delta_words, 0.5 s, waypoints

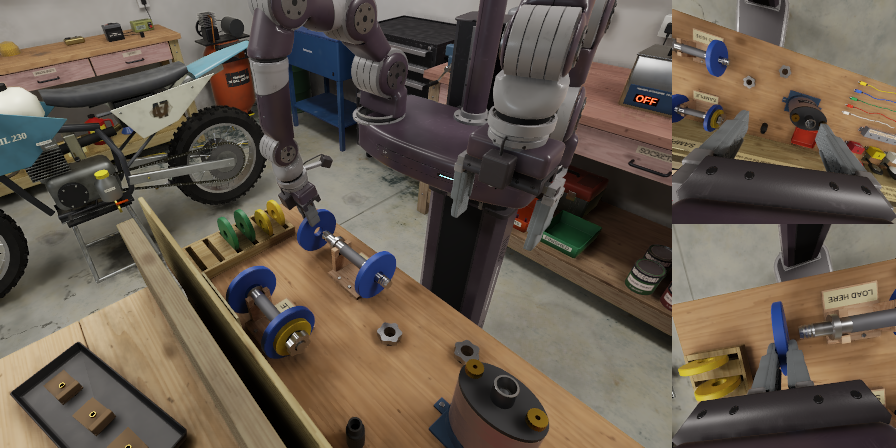R -92 595 779, 21 96 17, 63 0 -78, 14. L 198 333 413, 0 100 0, 71 0 -70, 94. Base. Camera 1554, -3 62 78, 100 5 0

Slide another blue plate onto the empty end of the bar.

R right 10 up 3 near 6 tipaway 0 close 14 L right 0 B500500500
